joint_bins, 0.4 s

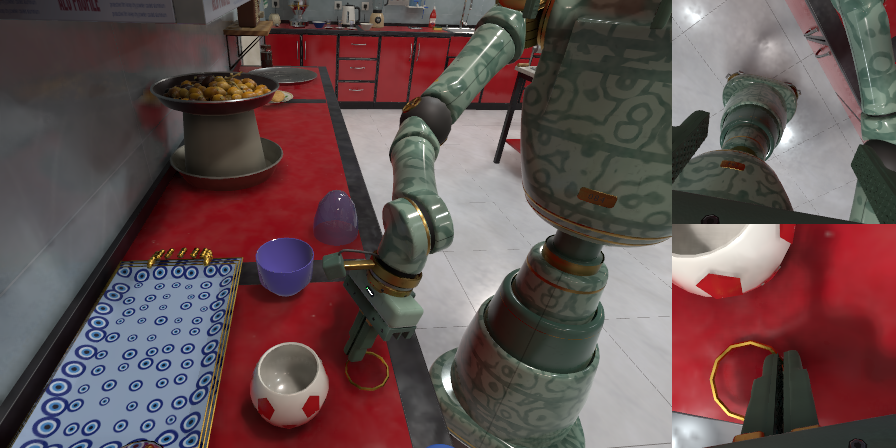R joints 58 13 -57 54 58 -90 85, 627 -182 27, 31 -15 -94, -40 -92 1, 3. L joints 124 -4 -86 68 164 -129 122, 407 -70 455, 0 0 -100, 0 -100 0, 110. Torso joints 407. Camera 928 15 475, -65 -52 -55, -64 77 3

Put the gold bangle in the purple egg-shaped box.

137 152 139 174 158 56 133 0 128 128 128 128 128 128 128 255 128
